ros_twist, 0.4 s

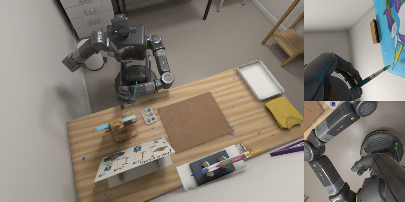R 354 70 357, -48 81 -33, 26 -22 -94, 72, tips 15 3 124, 24 90 126, 6 90 125, -10 41 66, -21 40 59. L 658 97 333, 47 76 45, -33 63 -70, 4, tips 15 -37 124, 24 -57 125, 6 -56 125, -10 -43 56, -22 -42 51. Base. Camera 1044 214 1145, -43 -1 -90, -2 100 -1

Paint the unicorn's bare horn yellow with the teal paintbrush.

right_twist: {linear: {x: -0.001, y: 0.001, z: 0.000}, angular: {x: 0.00, y: 0.00, z: 0.00}}
right_gripper: {position: 0.073}
right_thumb: {thumb_x: 0.000, thumb_y: 0.000, thumb_z: 0.000}
right_index: {index_x: 0.000, index_y: 0.000, index_z: 0.000}
right_middle: {middle_x: 0.000, middle_y: 0.000, middle_z: 0.000}
right_ring: {ring_x: 0.000, ring_y: 0.000, ring_z: 0.000}
right_little: {little_x: 0.000, little_y: 0.000, little_z: 0.000}
left_twist: {linear: {x: 0.017, y: -0.055, z: -0.034}, angular: {x: 0.00, y: 0.00, z: -0.02}}
left_gripper: {position: 0.000}
left_thumb: {thumb_x: 0.000, thumb_y: 0.000, thumb_z: 0.000}
left_index: {index_x: 0.000, index_y: 0.000, index_z: 0.000}
left_middle: {middle_x: 0.000, middle_y: 0.000, middle_z: 0.000}
left_ring: {ring_x: 0.000, ring_y: 0.000, ring_z: 0.000}
left_little: {little_x: 0.000, little_y: 0.000, little_z: 0.000}
cmd_vel: {linear: {x: 0.000, y: 0.000}, angular: {z: 0.000}}
